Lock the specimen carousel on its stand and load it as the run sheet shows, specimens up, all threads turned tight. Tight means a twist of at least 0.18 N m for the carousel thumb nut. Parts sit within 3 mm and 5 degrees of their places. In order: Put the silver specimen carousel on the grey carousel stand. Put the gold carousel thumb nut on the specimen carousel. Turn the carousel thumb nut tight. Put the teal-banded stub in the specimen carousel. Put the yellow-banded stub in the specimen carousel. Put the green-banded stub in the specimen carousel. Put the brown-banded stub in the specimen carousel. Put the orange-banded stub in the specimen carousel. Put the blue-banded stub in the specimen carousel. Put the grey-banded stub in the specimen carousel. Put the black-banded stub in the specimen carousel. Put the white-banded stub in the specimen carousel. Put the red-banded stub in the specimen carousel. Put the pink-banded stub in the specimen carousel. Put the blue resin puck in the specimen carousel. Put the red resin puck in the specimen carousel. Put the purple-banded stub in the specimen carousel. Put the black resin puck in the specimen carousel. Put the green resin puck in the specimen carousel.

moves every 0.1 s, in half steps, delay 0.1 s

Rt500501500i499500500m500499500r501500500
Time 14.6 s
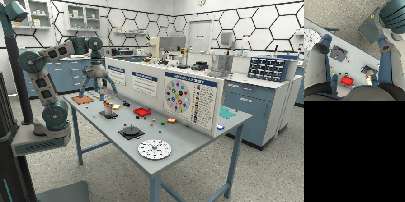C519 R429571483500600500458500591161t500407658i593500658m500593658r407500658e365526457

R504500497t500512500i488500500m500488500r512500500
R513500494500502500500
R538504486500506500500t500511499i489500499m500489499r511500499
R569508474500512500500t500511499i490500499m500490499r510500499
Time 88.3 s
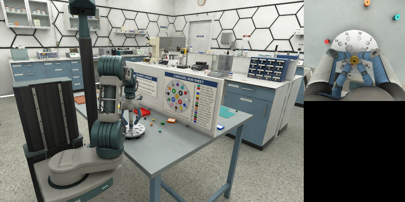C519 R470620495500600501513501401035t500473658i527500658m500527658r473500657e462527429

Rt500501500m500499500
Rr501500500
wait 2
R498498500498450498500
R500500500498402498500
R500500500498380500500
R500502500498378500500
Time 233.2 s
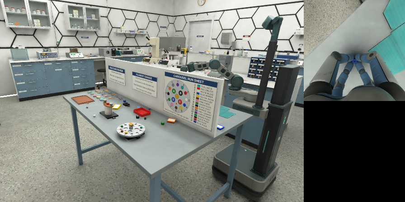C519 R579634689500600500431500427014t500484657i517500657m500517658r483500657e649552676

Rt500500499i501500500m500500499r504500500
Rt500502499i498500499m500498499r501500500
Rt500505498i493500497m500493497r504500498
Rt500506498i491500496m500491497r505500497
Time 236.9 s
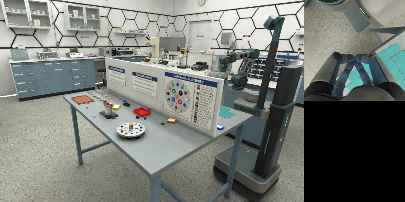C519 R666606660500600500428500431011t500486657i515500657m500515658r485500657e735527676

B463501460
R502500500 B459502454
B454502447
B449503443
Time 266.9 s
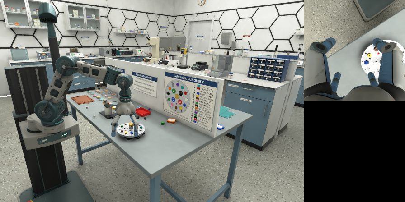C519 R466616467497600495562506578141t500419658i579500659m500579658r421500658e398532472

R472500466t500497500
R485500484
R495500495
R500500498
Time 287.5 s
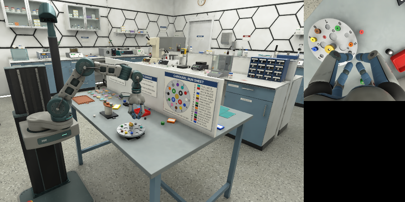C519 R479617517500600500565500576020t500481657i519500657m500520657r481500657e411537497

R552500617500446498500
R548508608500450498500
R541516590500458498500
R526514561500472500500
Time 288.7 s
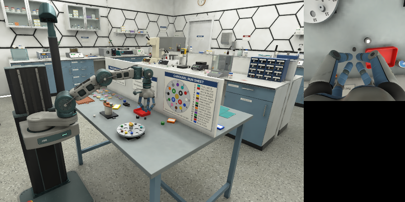C519 R493619548500600499519500598021t500480657i520500657m500520657r481500657e426556521

R490512489502500500500
R486530488
R488548490
R493558495
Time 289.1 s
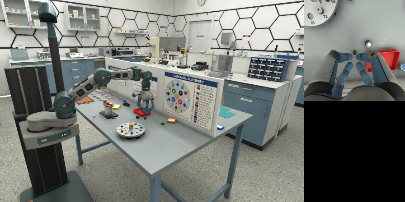C519 R491623546500600500519500598021t500480657i520500657m500520657r481500657e425554518

R497556496
R500540498
R500522500
hold
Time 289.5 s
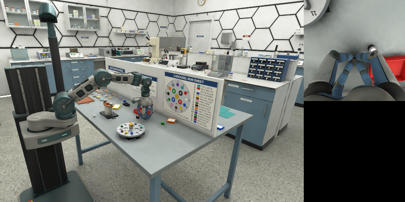C519 R491633546500600500519500598021t500480657i520500657m500520657r481500657e426555516

hold
hold
Rt500505500i495500500m500495500r504500500
hold
Rt500505500i495500500m500495500r504500500
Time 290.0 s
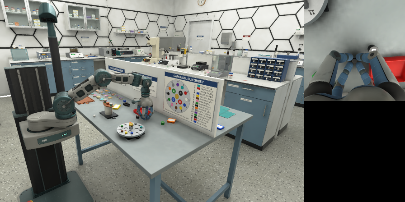C519 R491634546500600500519500598019t500481657i519500657m500519657r481500657e426556516

Rt500505500i495500500m500495500r505500500
Rt500499500i500500499m500500499r505500500
Rt500503498i496500497m500495497r504500498
Rt500506496i491500495m500490495r508500495
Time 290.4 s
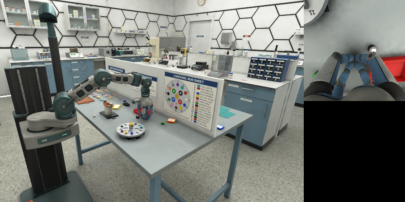C519 R491634546500600500519500598013t500484658i516500658m500516658r485500658e426556516

Rt500505498i492500497m500493497r505500497
Ri493500497r505500497
hold
hold
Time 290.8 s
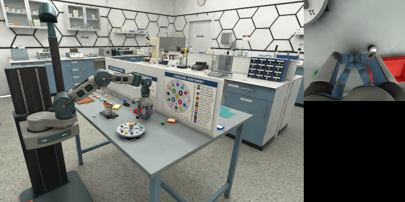C519 R491634546500600500519500598011t500485657i515500657m500515657r485500657e426556516

R500490500
R500478500
R500454500
R497436496i493500497m500493497r506500497
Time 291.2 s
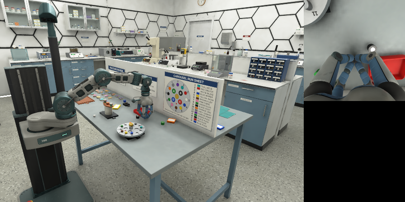C519 R491631546500600500519500598011t500485657i515500657m500515657r485500657e425555516

R492442489
R482462479t500505497i492500496m500492496
R462482452r507500496
R441494425500498502500
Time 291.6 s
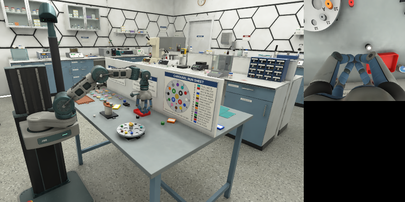C519 R488620543501600500519500598011t500486657i515500657m500515657r485500657e423550514

R425498403i491500496
R420498398500496500500m501491496
R418498398m501491496
R421500402500496502500m501491496
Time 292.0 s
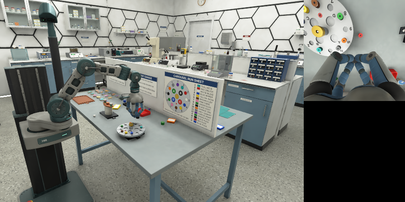C519 R472620523501600501517499599011t500486657i515500657m500515657r485500657e409537499

R438508421
R459514448
R478520475
R492522491
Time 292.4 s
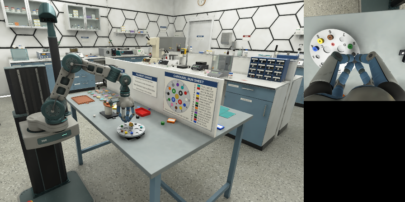C519 R461622509501600501516499599011t500485657i515500657m500515657r485500657e397530486

R500516498
hold
hold
hold
hold
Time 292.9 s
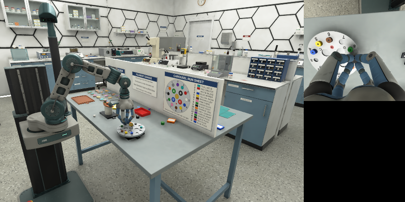C519 R460624508500600501516499599011t500485657i515500657m500515657r485500657e398531486

R500502498
R499504496
R499506496
R500510498
R500510500
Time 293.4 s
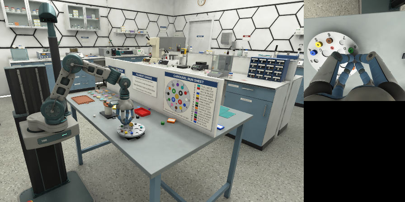C519 R460626507500600501516499599011t500485657i515500657m500515657r485500657e398531486

R500510500
hold
R500500500
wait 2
Rm501491496
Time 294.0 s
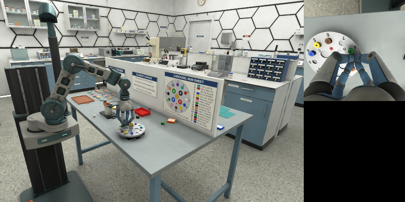C519 R460627508500600501516499599011t500485657i515500657m500515657r485500657e398531486

Rm501491496
Rm501491496
Rt500505498i492500496m501492496
Rt500502499i496500498m501496498r503500498
Rt500499500i501500500m500501500r499500500
Rt500497500i503500500m500503500r497500500
Rt500497500i504500500m500504500r497500500
Ri503500500
Rm500502500
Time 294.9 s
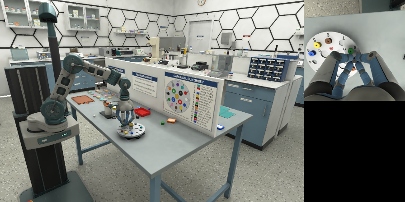C519 R460627508500600501516499599016t500483657i517500657m500517657r483500657e398531486

R500500498t500499500
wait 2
R500500500
hold
R500494500
R500488500
R493466505
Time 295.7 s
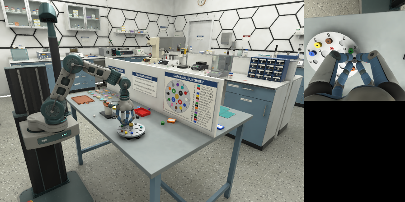C519 R460626507500600501516499599019t500481657i519500657m500519657r482500657e398531486

R484440513t500499500m500501500r499500500
R461424531i501500500
R437426549500502500500
R415444563498504500500
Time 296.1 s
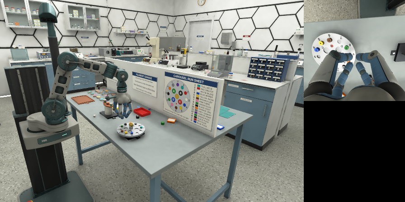C519 R455613512501600501516499599020t500481657i520500657m500520657r481500657e392528485

R404468571
R399486576500504502500
R399496578500504502500
R397500578500504502500
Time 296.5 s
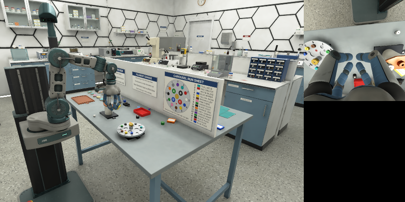C519 R435607527501600500519500598021t500480657i520500657m500520657r481500657e379524485

R397502578500504502500
R399510576500504502500
R399522576500504502500
R408538570500504502500
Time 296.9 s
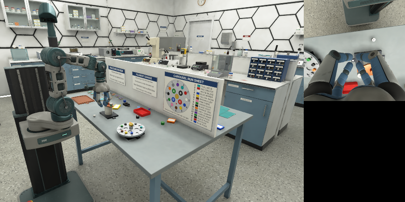C519 R416608541501600500522500598021t500480657i520500657m500520657r481500657e373523486

R421554560
R444548542500502502500
R467530524
R485514509
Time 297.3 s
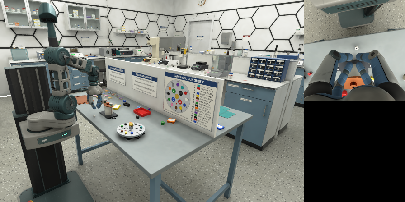C519 R399618555501600499524501597021t500480657i520500657m500520657r481500657e374523493

hold
hold
hold
hold
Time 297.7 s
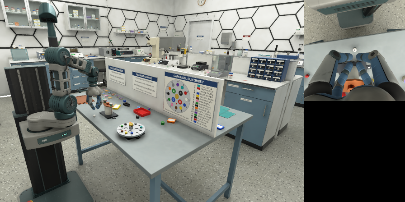C519 R398619555500600500524500597021t500480657i520500657m500520657r481500657e375523494

R493504497
R487512494
R485532492
R489548494
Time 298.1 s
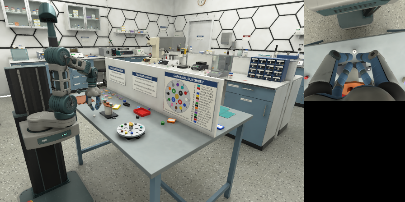C519 R396620555500600500524500597021t500480657i520500657m500520657r481500657e374523494

R493556497
R496554499
R498540498
R500522500
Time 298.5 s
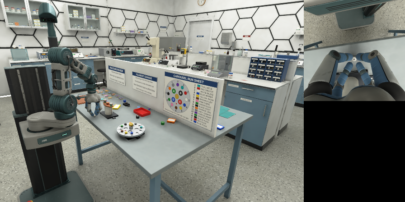C519 R395632554500600499524501597021t500480657i520500657m500520657r481500657e376524499

hold
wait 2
R500500498t500504500i496500500m500495500r504500500
hold
Rt500504500i495500500m500495500
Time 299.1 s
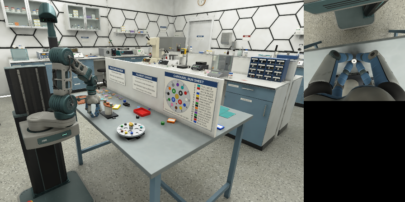C519 R395634554500600500524500597021t500481657i520500657m500520657r481500657e377524500

Rt500504500i495500500m500495500r504500500
Rt500499500i498500500m500500499
Rt500502499i496500498m500496498r503500499
Rt500505497i492500495m500491495r507500496
Rt500506497i491500495m500490495r508500495
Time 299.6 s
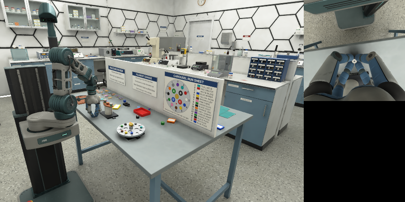C519 R395634554500600500524500597013t500484657i516500658m500516657r485500658e377524500

hold
Rm500492496
hold
hold
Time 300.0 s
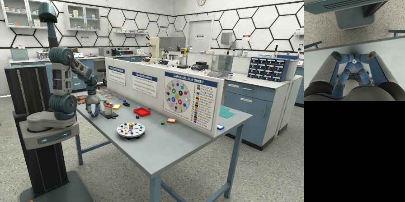C519 R395634554500600500524500597011t500485657i515500657m500515657r485500657e377524500

R500492500
R500482500
R500458500
R500436500
R504420497
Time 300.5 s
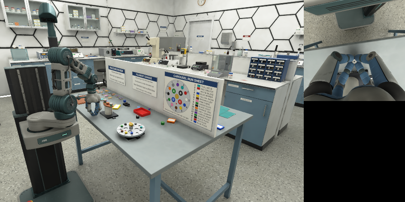C519 R395629554500600500524500597011t500485657i515500657m500515657r485500657e376523497

R509418492
R529436477
R550458459
R573480441500502500500
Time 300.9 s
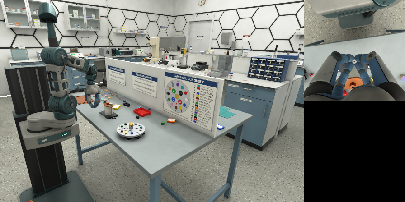C519 R397614552500600500524500597011t500485657i515500657m500515657r485500657e373523488

R589494428
R596500421
R598502421500502500500
R598502421
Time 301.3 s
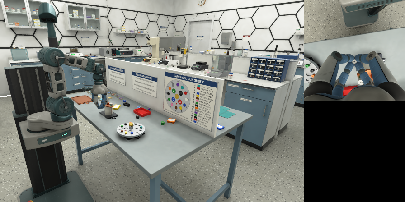C519 R415611537500600500525500597011t500485657i515500657m500515657r485500657e372523484

R598500421
R598500421498502498500
R598500421
R599502423
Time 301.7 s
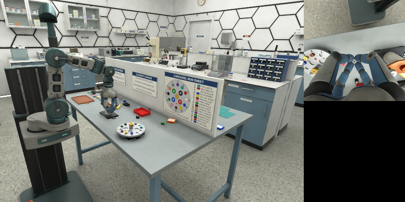C519 R436611520499600500526500597011t500485657i515500657m500515657r485500657e378524483

R599502423500502498500
R598500421
R599500423
R599502423
